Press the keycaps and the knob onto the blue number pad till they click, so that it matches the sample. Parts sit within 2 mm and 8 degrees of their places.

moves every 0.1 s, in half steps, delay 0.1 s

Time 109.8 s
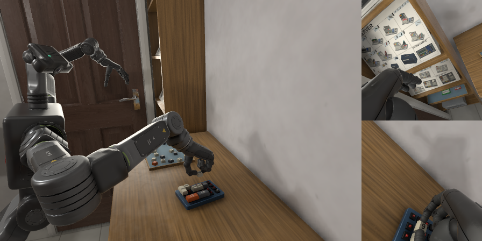C517 R514602404500600501592500539006t518532607i518560609m506545562r490542556l478542551e445563330 L414539549500600500413500451096t515512623i521394624m504394625r487393622l472396602e318514553

R504524478
R501516494
R500508502
hold
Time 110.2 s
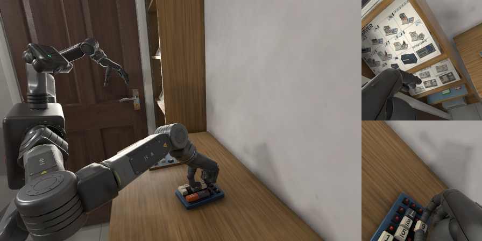C517 R515606400500600500591500542006t518532607i518560609m506545562r490542556l478542551e443565329 L414539549500600500413500451096t515512623i521394624m504394625r487393622l472396602e318514553

hold
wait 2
R498498502
R498498504
R498498504
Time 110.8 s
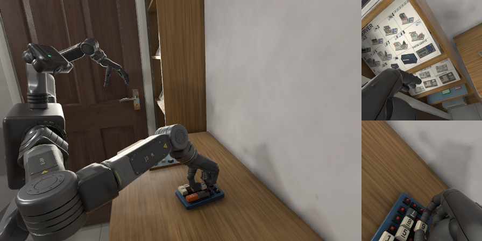C517 R515607400500600500591500542006t518532607i518560609m506545562r490542556l478542551e443565329 L414539549500600500413500451096t515512623i521394624m504394625r487393622l472396602e318513553

hold
hold
R498502500
R498508500
R498510500
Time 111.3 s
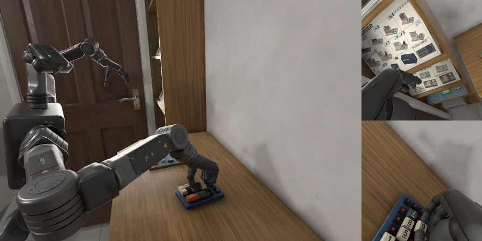C517 R515608400500600500591500542006t518532607i518560609m506545562r490542556l478542551e443565329 L414539549500600500413500451096t515512623i521394624m504394625r487393622l472396602e318513553

R498510502
R500506502
R500506502
R500506500
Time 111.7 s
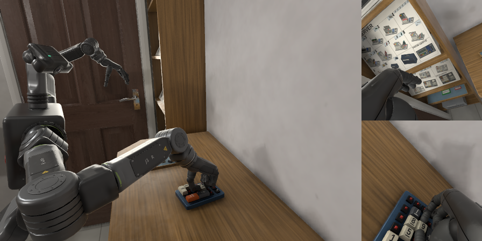C517 R515610400500600500591500542006t518532607i518560609m506545562r490542556l478542551e443565329 L414539549500600500413500451096t515512623i521394624m504394625r487393622l472396602e318513553

R498508500
R498510500
R498514500
R498514500
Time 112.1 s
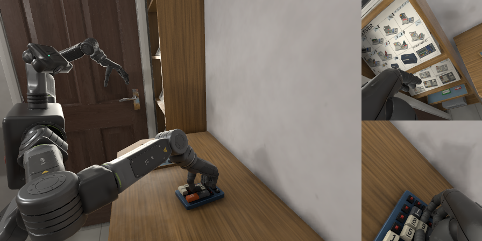C517 R514611401500600500591500542006t518532607i518560608m506545562r490542556l478542551e443565329 L414539549500600500413500451096t515512623i521394624m504394625r487393622l472396602e318513553

R500512500
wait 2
R500504500
R500498500t500508497i502491496r500501499
R500496500t500503499i501497499r500501500
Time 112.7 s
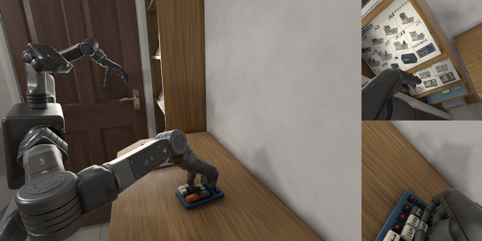C517 R514611401500600500591500542006t518532606i518560608m506545562r490542556l478542551e443565329 L414539549500600500413500451096t515512623i521394624m504394625r487393622l472396602e318514553

Rt500499500i500501500r500499500
Rt500498500r500499500
Rt500497500i499503500
Rt500499500m500500501r500500501
Rm500499505r500498503l500500503
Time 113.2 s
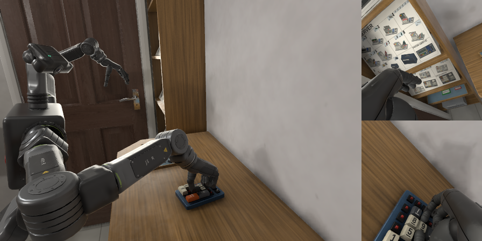C517 R514611400500600500591500542008t518530607i518562609m506545562r490542556l478542551e443565329 L414539549500600500413500451096t515512623i521394624m504394625r487393622l472396602e318513553

Ri500501499m500499506r500499506
R498496500m500500506l500499503
R498486500t499500500m500500506r500500503l501497504
R498472504m500500505r500500502l501497504
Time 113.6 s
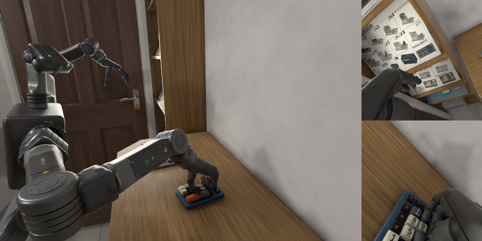C517 R514610400500600500591500542009t518530607i518564608m506544569r490540562l478541555e443565329 L414539549500600500413500451096t515512623i521394624m504394625r487393622l472396602e318513553

R490462517m500500502r500500502
R479458536500498500500m500500502r500500502
R462466566r500500502l500500501
R446478591500498500500r500500502
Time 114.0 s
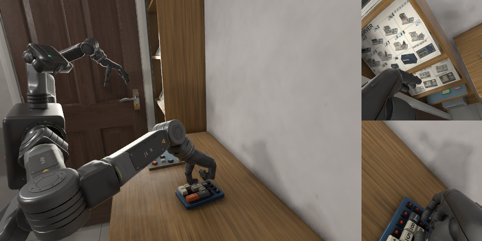C517 R511603405500600500590500543009t517530607i518564608m506544573r490540564l479538558e446562331 L414539549500600500413500451096t515512623i521394624m504394625r487393622l472396602e318513553

R438490606500496500500m500500501l500501501e544454540
R436496609e551448551
R436498607500496500500e554448563
R436500607e555444573
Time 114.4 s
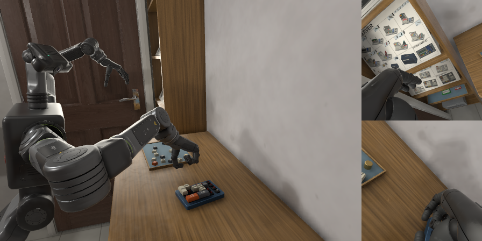C517 R498601428500600500589500545009t517530607i518564608m506544574r490540566l478539559e457552342 L414539549500600500413500451096t515512623i521394624m504394625r487393622l472396602e318513553

R436498607500498500500
R434498609502496500500
R434500609
R436500607500498502500e540452623
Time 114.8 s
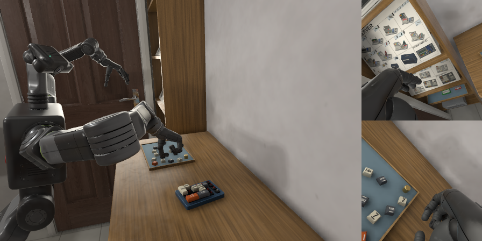C517 R486601448501600500588500547009t517530607i518564608m506544574r490540566l478539559e465543357 L414539549500600500413500451096t515512623i521394624m504394625r487393622l472396602e318513553

R436512605500496500500e532462630
R439528598e526480626
R455536573502498502500
R472532547502498502500
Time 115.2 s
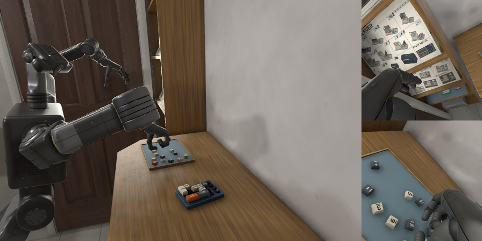C517 R471605473500600499587500549009t517530607i518564608m506544574r490540566l478539559e474536389 L414539549500600500413500451096t515512623i521394624m504394625r487393622l472396602e318513553

R486524519
R494516503
R500508496
hold
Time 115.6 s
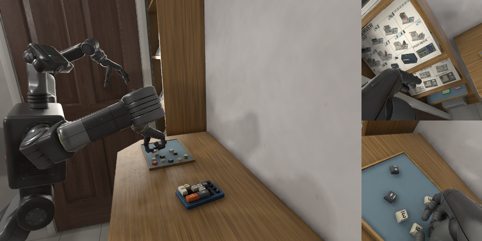C517 R469610477500600500587500549009t517530607i518564608m506544574r490540566l478539559e475538394 L414539549500600500413500451096t515512623i521394624m504394625r487393622l472396602e318513553

hold
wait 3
R500498496
hold
R500498496
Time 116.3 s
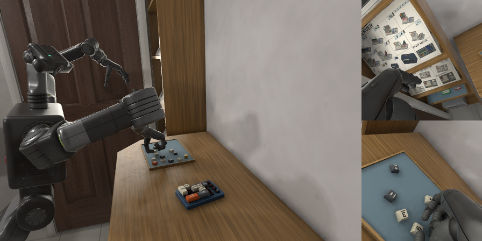C517 R469611477500600500587500549009t517530607i518564608m506544574r490540566l478539559e475538394 L414539549500600500413500451096t515512623i521394624m504394625r487393622l472396602e318513553

hold
hold
R498506498
R498514498
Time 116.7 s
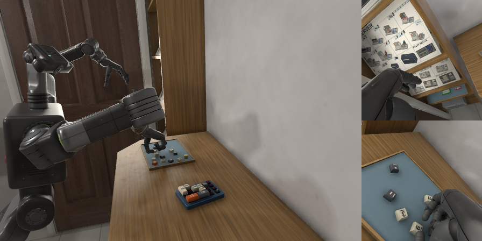C517 R469611477500600500587500549009t517530607i518564608m506544574r490540566l478539559e475538393 L414539549500600500413500451096t515512623i521394624m504394625r487393622l472396602e318513553

R498516498
R500510498
hold
hold
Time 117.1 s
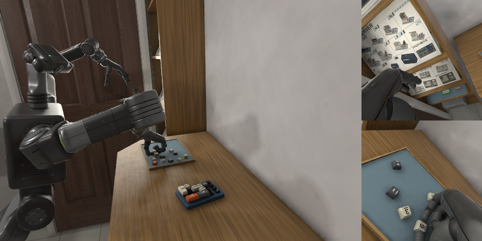C517 R469614477500600500587500550009t517530607i518564608m506544574r490540566l478539559e476540394 L414539549500600500413500451096t515512623i521394624m504394625r487393622l472396602e318513553

Rt500503500i500497500
Rt500505500i500495500
hold
Ri500495500
Rt501501498i501496498r500500499
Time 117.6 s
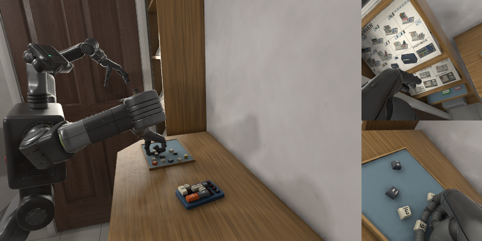C517 R469614477500600500587500549005t517533607i518561609m506544574r490540566l478539559e475540394 L414539549500600500413500451096t515512623i521394624m504394625r487393622l472396602e318513553

Rt501505496i501493496m500500497r500500497l501500497
Rt501510494i502491494
Rt501510495m500500497r500500497
Rt501511495i502490495m500500497r500500497l501500498
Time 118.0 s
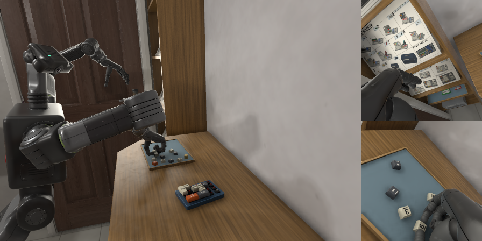C517 R469614477500600500587500549005t518532607i518560608m506544571r490540563l479539557e475540394 L414539549500600500413500451096t515512623i521394624m504394625r487393622l472396602e318513553

Rm500500497l501500498
Rm500500497r500500497l500500498
Rm500500497r500500497l500500498
R498486498
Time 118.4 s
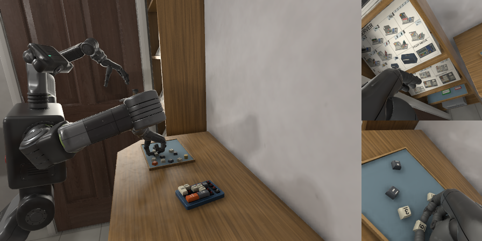C517 R469614477500600500587500549005t518532607i518560608m506544567r490540560l479539554e475540394 L414539549500600500413500451096t515512623i521394624m504394625r487393622l472396602e318513553

R500472496500502498500m500500497r500501497l500501498
R505462487500506498500e491476487
R510458475500512500500e489474473
R518454456500522500500m500501498r500501499l500501499e486476463
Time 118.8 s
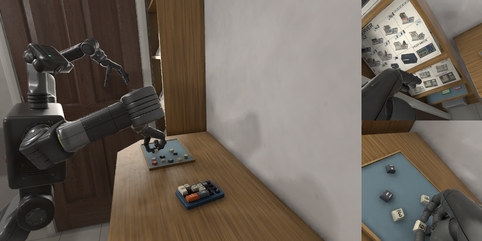C517 R470607474500600500589500545005t518532607i518560608m506544564r490541557l479540552e474536391 L414539549500600500413500451096t515512623i521394624m504394625r487393622l472396602e318513553

R529456441500532500500e485480453
R534474432500536500500e489494451
R534490431500536500500r499501499l500501499e491502451
R534498431500538500500e492504455
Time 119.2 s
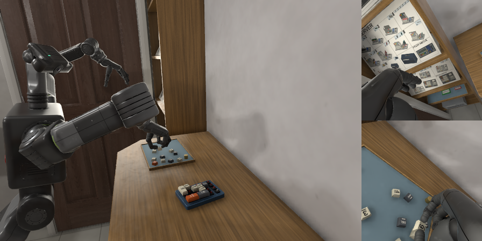C517 R477601461500600501598499522006t518532607i518560608m506545563r490542556l478541551e471534380 L414539549500600500413500451096t515512623i521394624m504394625r487393622l472396602e318513553

R536500430498538500500e492506457
R534498431498538500500e490506459
R534498431500538500500
R536498430500538500500
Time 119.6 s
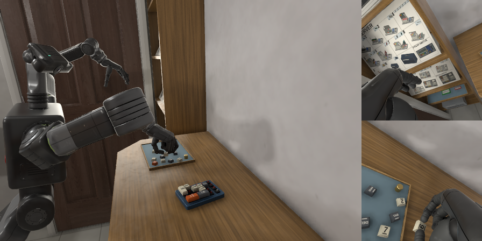C517 R484601446500600500600500493006t518532607i518560608m506545563r490542556l478542551e469536370 L414539549500600500413500451096t515512623i521394624m504394625r487393622l472396602e318514553

R536498430498538500500
R534498431498538500500
R534498431500536500500e484510463
R536498430500538500500e484508463
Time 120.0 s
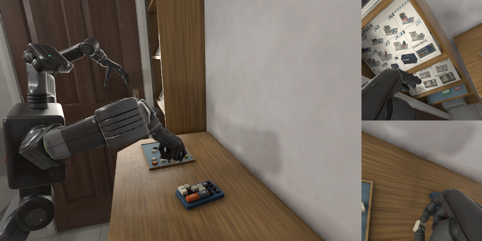C517 R491601433500600500595500469006t518532607i518560608m506545563r490542556l478542551e467539364 L414539549500600500413500451096t515512623i521394624m504394625r487393622l472396602e318513553

R534500431498538500500
R534500431498538498500
R534500431500536498500
R536498432500538500500
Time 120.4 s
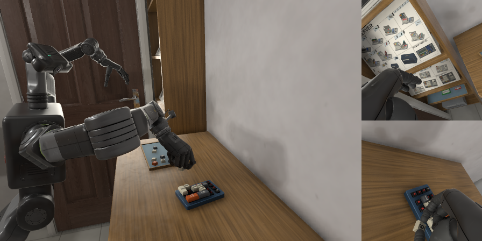C517 R499601418500600500583500444006t518532607i518560608m506545563r490542556l478542551e464542356 L414539549500600500413500451096t515512623i521394624m504394625r487393622l472396602e318513553

R534498432498538500500e488508477
R532498433498538500500e488504481
R530500439500536500500
R524512454500536498500
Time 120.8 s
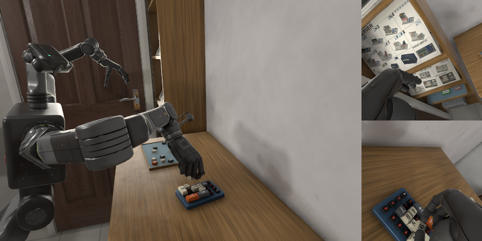C517 R507601402500600500561501421006t518532607i518560608m506545563r490542556l478542551e461545350 L414539549500600500413500451096t515512623i521394624m504394625r487393622l472396602e318513553

R515526468498534498500
R507526485498526500500
R502516498500518500500
R498506502
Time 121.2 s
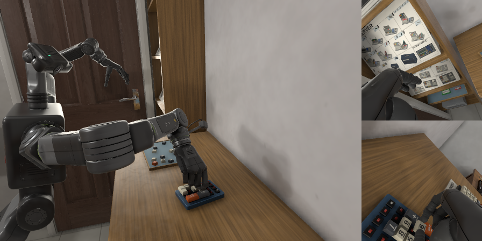C517 R509606398500600500544500410006t518532607i518560608m506545563r490542556l478542551e463547351 L414539549500600500413500451096t515512623i521394624m504394625r487393622l472396602e318513553

R498500500
hold
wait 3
R498498502
hold
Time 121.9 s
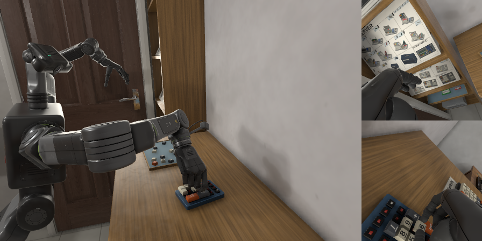C517 R509607398500600500543500410006t518532607i518560608m506545563r490542556l478542551e463547352 L414539549500600500413500451096t515512623i521394624m504394625r487393622l472396602e318513553

R498498502
hold
hold
hold
R500504500
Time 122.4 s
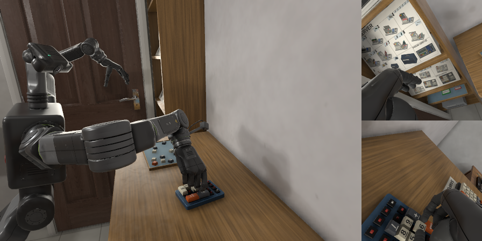C517 R509607398500600500543500410006t518532607i518560608m506545563r490542556l478542551e463547352 L414539549500600500413500451096t515512623i521394624m504394625r487393622l472396602e318513553

R502508500
R500510500
R498508500
hold
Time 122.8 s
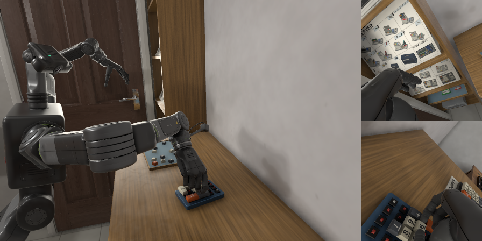C517 R510609398500600500543500410006t518532607i518560608m506545563r490542556l478542551e463547352 L414539549500600500413500451096t515512623i521394624m504394625r487393622l472396602e318513553

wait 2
Rt500506497i501495497
Rt500501500i500499500
Rt500499500i500501500
Rt500498500i500502500
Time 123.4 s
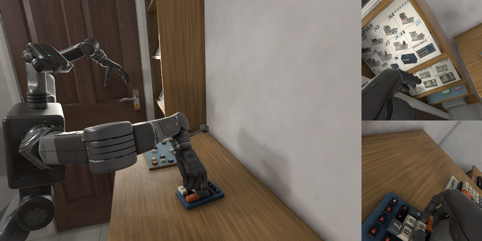C517 R510609398500600500543500410006t518532607i518560608m506545563r490542556l478542551e463547352 L414539549500600500413500451096t515512623i521394624m504394625r487393622l472396602e318513553

Rt500497501i500503500
Rt500499500
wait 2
R500496500
R500492500
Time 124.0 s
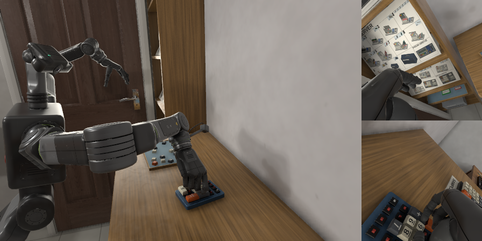C517 R510609398500600500543500410009t518530607i518563608m506545563r490542556l478542551e463547352 L414539549500600500413500451096t515512623i521394624m504394625r487393622l472396602e318513553

R493488509504502502500i499501500m500499502r500499502l500499501
R480490524511502505500m500499506r500499504l500498504
R478496526511500505500r500499507l501498506
R487504515m500500506l501499503
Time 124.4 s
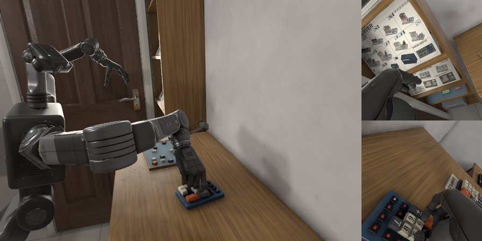C517 R508608400498600504542504410009t518530607i518564608m506544565r490541558l478541552e463547352 L414539549500600500413500451096t515512623i521394624m504394625r487393622l472396602e318513553

R496510504m500500506r500500504l501500502
R498512500r500499503l500500502
R498512500m500500502r500500502
R498514500m500500501r500500502
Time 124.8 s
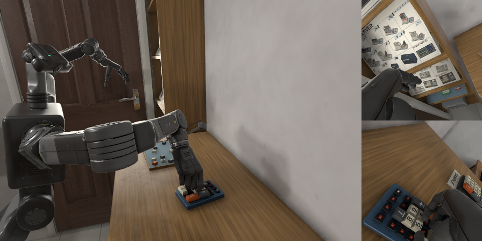C517 R506609402498600506543506410008t518530607i518563607m506544573r490540564l478540557e464548353 L414539549500600500413500451096t515512623i521394624m504394625r487393622l472396602e318513553

R500514500t500500499l501500501
R500514500e500500500
Re500496502
Ri499502504l500499501
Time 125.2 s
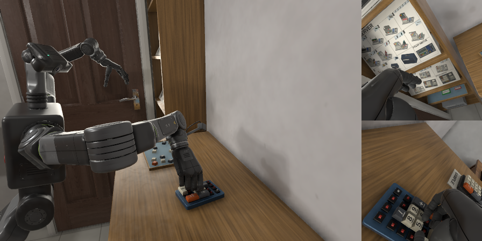C517 R506609402499600505542505410008t518530606i518562605m507543574r490540566l479540558e464547353 L413539549500600500413500451096t515512623i521394624m504394625r487393622l472396602e318513553

hold
R500504500i499502504
R500492500i499503505
R497480510
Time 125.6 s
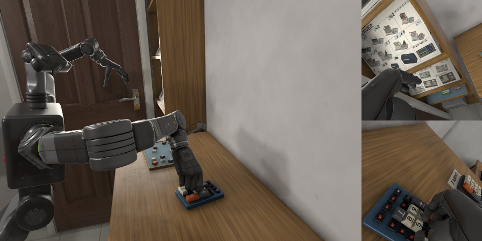C517 R506609402498600505543506410008t518530606i518563607m507543574r490540566l478539559e464547353 L413539549500600500413500451096t515512623i521394624m504394625r487393622l472396602e318513553

R494470527500496502500
R489466553500492500500i500499499
R482466584498490498500i501499497
R478474609496486498500e533462591
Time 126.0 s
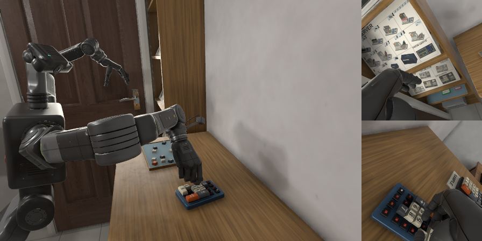C517 R505603411497600505546506411009t518530606i517565610m506544574r490540566l478539559e467542361 L414539549500600500413500451096t515512623i521394624m504394625r487393622l472396602e318513553

R477488617496486498500i500499499e530462602
R475496619498486498500m500500501
R475498617498486498500
R477506615498484498500
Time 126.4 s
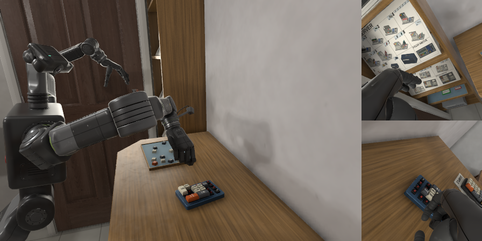C517 R500601436498600502555502417009t518530606i518564608m507543574r490540566l478539559e473536384 L414539549500600500413500451096t515512623i521394624m504394625r487393622l472396602e318513553

R476522611498486498500e510500608
R479532596500488498500
R484534566500492498500
R491530535500494498500
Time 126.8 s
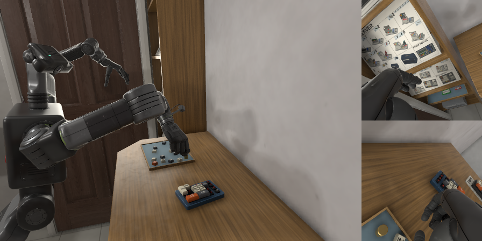C517 R496606458500600500563500422009t518530606i518564608m507543574r490540566l478539559e475538404 L414539550500600500413500451096t515512623i521394624m504394625r487393622l472396602e318513553

R497522510
R500512500
R500504496502500500500
hold
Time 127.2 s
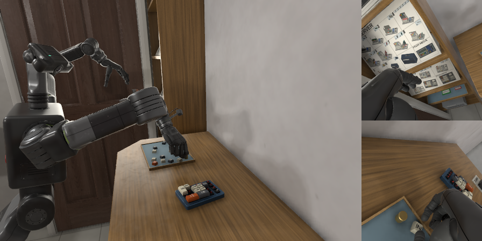C517 R495611461500600499564499423009t518530606i518564608m507543574r490540566l478539559e475540406 L414539549500600500413500451096t515512623i521394624m504394625r487393622l472396602e318513553

R500498498
hold
R500502498
R498512498
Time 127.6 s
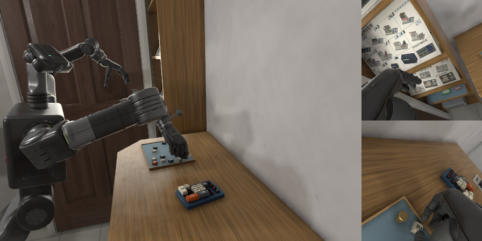C517 R495611461500600500564500423009t518530606i518564608m507543574r490540566l478539559e475540406 L414539549500600500413500451096t515512623i521394624m504394625r487393622l472396602e318513553

R498516498
R500512498
R500506498
hold
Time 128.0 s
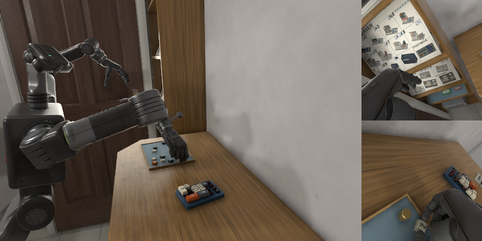C517 R495614461500600500564500423009t518530606i518564608m507543574r490540566l478539559e476542406 L414539549500600500413500451096t515512623i521394624m504394625r487393622l472396602e318513553

hold
Rt500502501i501497500
Rt500505501i501495500
Ri501495500
Ri500494500
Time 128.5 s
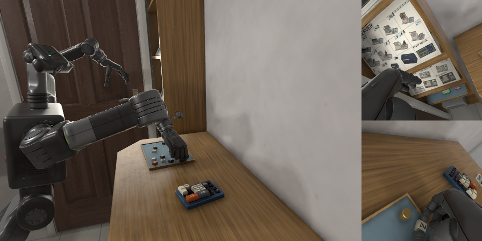C517 R495614461500600500564500423005t518532607i518561609m507543574r490540566l478539559e476542406 L414539549500600500413500451096t515512623i521394624m504394625r487393622l472396602e318513553

Rt500501498i500497498m500500499
Rt500505496i501493496m500500497r500500498l501501498
Rt501509494i502491494r500500497
Rt501510494i502491494m500500497l501501497
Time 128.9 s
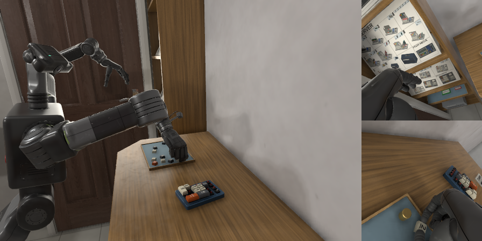C517 R495614461500600500564500423005t518532607i518560608m507544573r490540565l478539559e476542406 L414539549500600500413500451096t515512623i521394624m504394625r487393622l472396602e318513553

Rt501512494i502489494m500500497r500500497
Rm500500497r500500497l500500498
Rm500500497l500500498
Rm500500497r500500497l500500498
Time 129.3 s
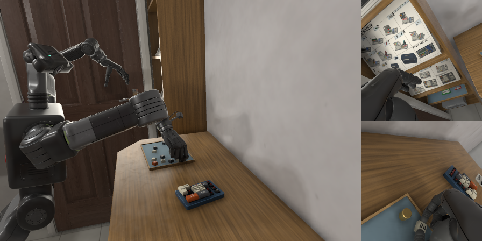C517 R495614461500600500564500423005t518532607i518560609m507544569r490540561l479540555e476542406 L414539549500600500413500451096t515512623i521394624m504394625r487393622l472396602e318513553

hold
Rm500500497r500501497l500501498
hold
R500498496
Rm500501498r500501498l500501498
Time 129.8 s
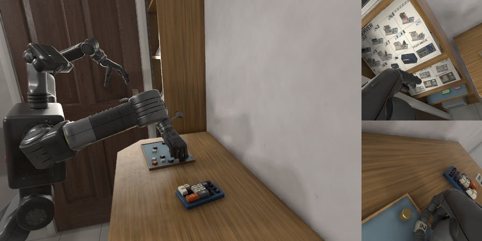C517 R495614461500600500564500423005t518532607i518560609m507544565r490541558l478541552e476542406 L414539549500600500413500451096t515512623i521394624m504394625r487393622l472396602e318513553

R500498496
hold
Rr500502499
hold
R500492498
R498480498
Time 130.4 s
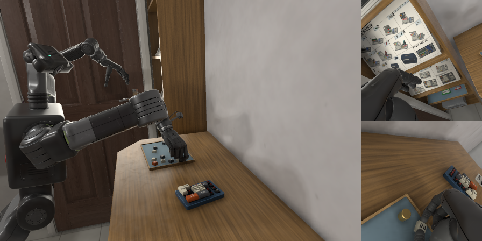C517 R495613461500600500564500423005t518532607i518560609m507545563r490543556l478542551e476542406 L414539549500600500413500451096t515512623i521394624m504394625r487393622l472396602e318513553

R499468494500494500500
R501460486500484500500
R502454474500466500500e491468449
R504452459500448500500e488466415
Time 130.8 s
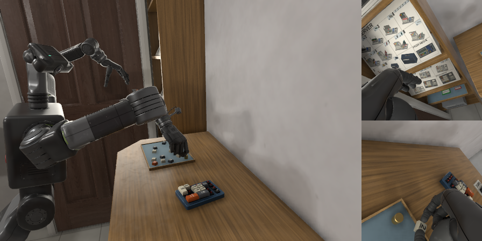C517 R495607459500600500570500429005t518532607i518560609m507545563r490543556l478542551e475539403 L414539549500600500413500451096t515512623i521394624m504394625r487393622l472396602e318513553

R505462449500436500500e486480397
R507482445500430500500e485500383
R507496445500428500500e480518377
R507498447500428500500e472528376
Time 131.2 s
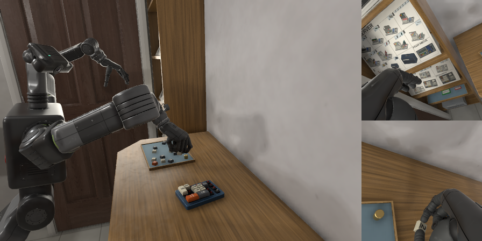C517 R497601447500600500597500477005t518532607i518560609m507545563r490543556l478542551e471536376 L414539549500600500413500451096t515512623i521394624m504394625r487393622l472396602e318513553

R507498447500428500500e464542375
R505498447500428500500e454548376
R505498445500428500500e447554389
R507498445500426500500e442556401
